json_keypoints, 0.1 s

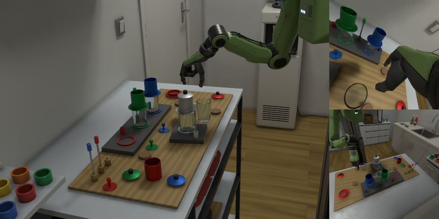R 435 -306 150, 0 0 -100, 80 -60 0, 38, tips 15 10 125, 15 83 125, 6 44 74, -10 40 66. Base. Camera 673 1111 709, -8 -90 -42, -99 11 -6
{"arm": {"points": [435.0, -305.6, 270.1, 411.8, -288.7, 150.1, 458.1, -323.3, 150.2], "thumb": [15.2, 10.4, 124.5], "index": [15.1, 83.0, 125.4], "middle": [6.1, 43.5, 74.4], "ring": [-9.9, 40.1, 66.3]}, "base": [0.0, 0.0, 0.000]}

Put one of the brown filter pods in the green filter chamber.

{"arm": {"points": [389.8, -296.4, 242.0, 365.4, -280.9, 122.0, 414.2, -312.8, 122.1], "thumb": [15.3, 10.0, 124.7], "index": [15.1, 83.7, 125.5], "middle": [6.3, 43.5, 75.0], "ring": [-9.9, 39.8, 66.6]}, "base": [-0.3, 0.0, 0.000]}
